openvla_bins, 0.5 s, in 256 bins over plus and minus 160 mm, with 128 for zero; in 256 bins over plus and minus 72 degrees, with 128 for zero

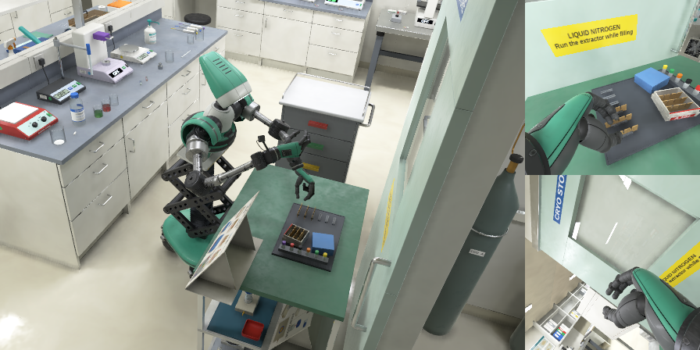R 164 -174 1874, 47 -66 59, 87 20 -46, 20, tips 15 29 124, 24 64 125, 6 65 125, -10 40 66, -22 39 59. L 187 104 2111, -24 96 12, -94 -26 21, 20, tips 15 -29 124, 24 -65 125, 7 -64 125, -10 -40 67, -22 -39 60. Base. Camera 1386, 9 -81 -58

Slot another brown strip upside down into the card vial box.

128 118 127 134 129 125 52 128 128 128 128 128 128 128 128 128 128 128 128 128 128 128 127 141 133 128 127 128 53 128 128 128 128 128 128 128 128 128 128 128 128 128 128 128 128 128 128
